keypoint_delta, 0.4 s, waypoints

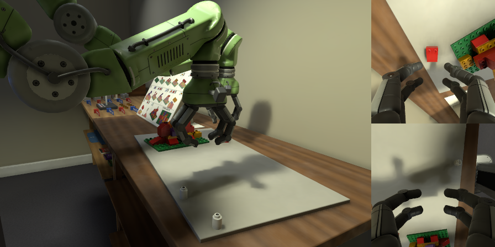R 41 173 534, 0 100 1, -95 0 -33, 39, tips 18 -28 131, 18 27 130, -18 28 130, -18 -28 130. L 134 182 857, -1 99 14, -100 -1 6, 42, tips 18 29 147, 18 -29 146, -18 -29 146, -18 28 146. Base. Camera 1018, 0 23 97, 100 0 0

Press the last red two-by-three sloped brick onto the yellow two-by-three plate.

R515515390505500459496499537t500500500i500500500m500500500r500500500 L503522498498501503507500501t500500500i500500500m500500500r500499500 B500500500
